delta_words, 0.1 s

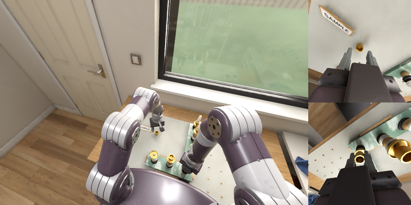R 179 750 196, 0 100 0, -78 0 62, 29. L 19 816 478, 0 100 -2, 99 1 16, 46. Base. Camera 904, 0 74 67, 100 0 0

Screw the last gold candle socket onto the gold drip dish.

R left 2 down 1 ccw 1 close 28 L down 1 near 1 tipaway 0 B500500500
